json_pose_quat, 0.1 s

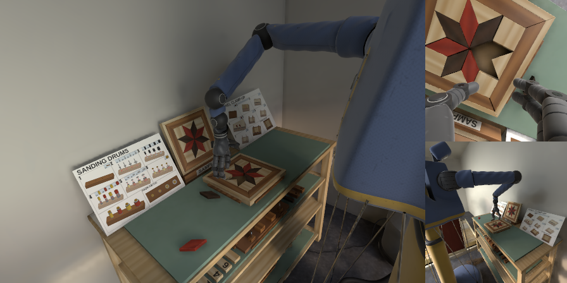R 655 -104 95, 0 0 -100, -15 99 0, 68, tips 0 -47 176, 15 44 176, -15 44 176. Camera 133 752 773, 49 -74 -46, -86 -51 -10
{"arm": {"position": [0.655, -0.104, 0.095], "rotation": [0.000, 0.073, -0.997, -0.002], "gripper": 0.068, "thumb": [0.000, -0.047, 0.176], "index": [0.015, 0.044, 0.176], "middle": [-0.015, 0.044, 0.176]}}

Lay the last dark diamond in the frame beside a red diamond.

{"arm": {"position": [0.663, -0.047, 0.095], "rotation": [0.000, 0.073, -0.997, -0.012], "gripper": 0.073, "thumb": [0.000, -0.049, 0.177], "index": [0.015, 0.047, 0.178], "middle": [-0.015, 0.047, 0.178]}}
